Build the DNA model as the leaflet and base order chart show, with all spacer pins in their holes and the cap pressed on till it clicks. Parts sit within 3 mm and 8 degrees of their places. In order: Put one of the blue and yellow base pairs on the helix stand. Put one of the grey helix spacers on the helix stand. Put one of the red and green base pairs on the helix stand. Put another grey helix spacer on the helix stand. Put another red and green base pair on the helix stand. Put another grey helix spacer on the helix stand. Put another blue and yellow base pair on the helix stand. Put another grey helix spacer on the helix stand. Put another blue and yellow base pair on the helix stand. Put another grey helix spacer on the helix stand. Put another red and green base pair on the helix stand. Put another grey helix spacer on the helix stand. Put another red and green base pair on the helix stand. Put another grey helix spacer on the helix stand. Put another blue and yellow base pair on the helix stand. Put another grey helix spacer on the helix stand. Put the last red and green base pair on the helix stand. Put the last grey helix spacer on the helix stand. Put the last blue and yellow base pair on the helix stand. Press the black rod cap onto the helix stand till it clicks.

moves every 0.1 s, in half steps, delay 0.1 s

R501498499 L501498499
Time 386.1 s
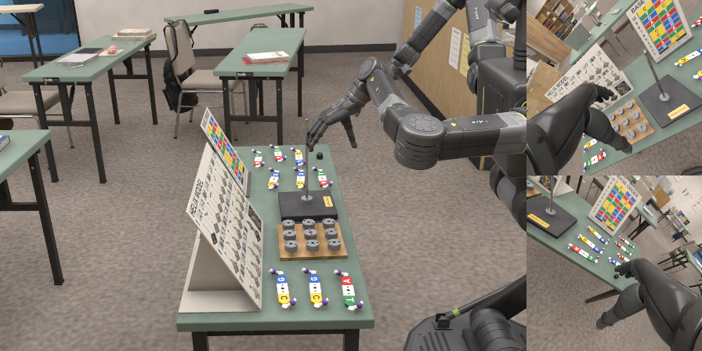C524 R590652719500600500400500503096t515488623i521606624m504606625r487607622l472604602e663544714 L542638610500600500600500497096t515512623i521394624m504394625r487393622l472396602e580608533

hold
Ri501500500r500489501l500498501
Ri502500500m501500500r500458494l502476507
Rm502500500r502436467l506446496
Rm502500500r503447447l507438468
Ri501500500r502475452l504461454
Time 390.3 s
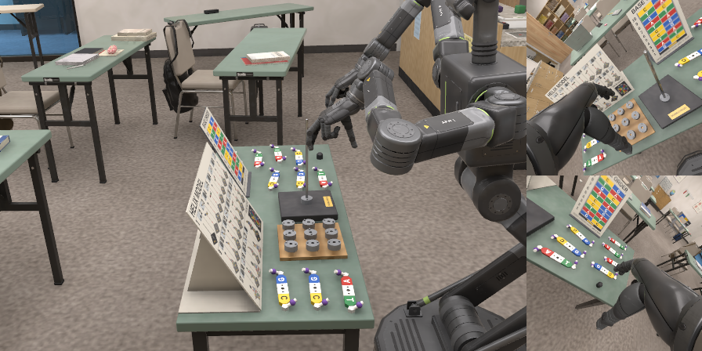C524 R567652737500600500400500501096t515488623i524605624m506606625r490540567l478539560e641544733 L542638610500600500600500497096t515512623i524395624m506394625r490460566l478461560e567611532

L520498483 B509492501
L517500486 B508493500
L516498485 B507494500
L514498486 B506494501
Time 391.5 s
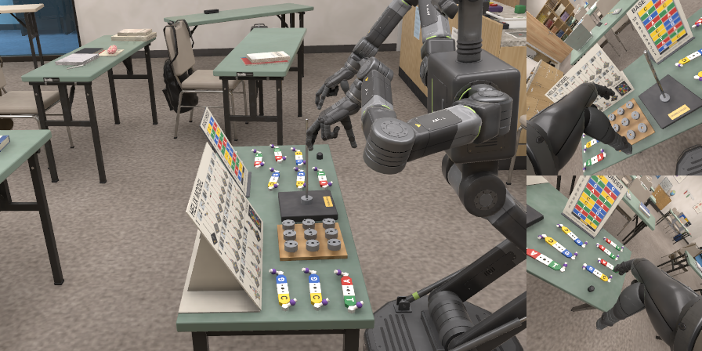C524 R559652743500600500400500501096t515488623i524605624m506606625r490540567l478539560e633544739 L542638610500600500600500498096t515512623i524395624m506394625r490460566l478461560e564610533

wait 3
Re499500490 Le497504500
hold
Re499500484 Le496506501
hold
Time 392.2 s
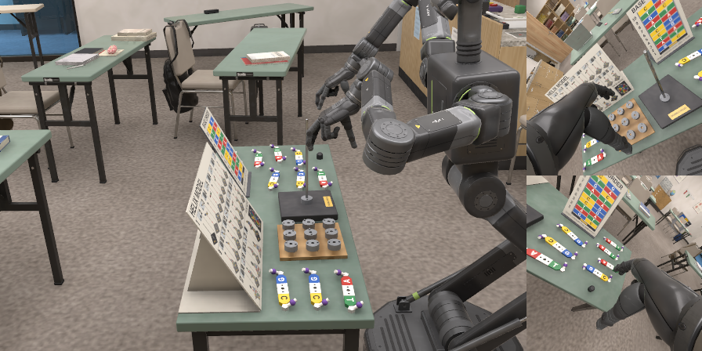C524 R559652743500600500400500501096t515488623i524605624m506606625r490540567l478539560e633544737 L542639610500600500600500498096t515512623i524395624m506394625r490460566l478461560e563611533

hold
Re504504496 Le499502501
hold
hold
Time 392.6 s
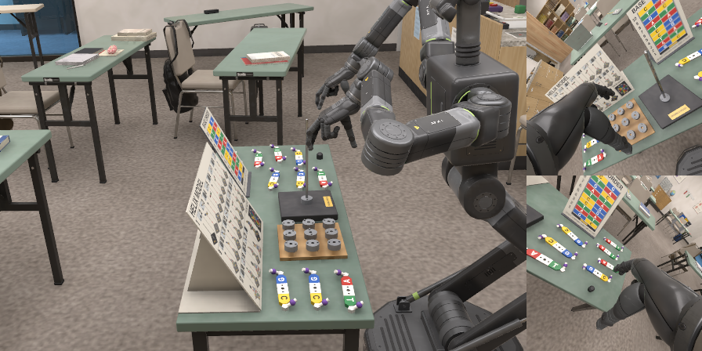C524 R559652743500600500400500501096t515488623i524605624m506606625r490540567l478539560e633545736 L542639610500600500600500498096t515512623i524395624m506394625r490460566l478461560e562612533

hold
hold
hold
R499498501
R494494508501502504500
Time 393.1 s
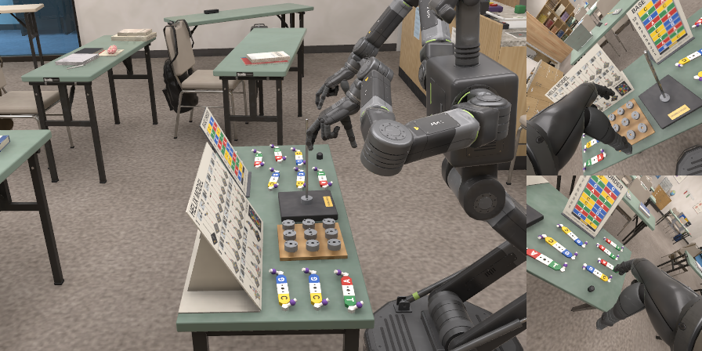C524 R559652743500600500400500501096t515488623i524605624m506606625r490540567l478539560e633545736 L542638610500600500600500498096t515512623i524395624m506394625r490460566l478461560e562612533

R487488521503506509500
R480484537503510514500
R476482552503512517500
R471480565504516521500
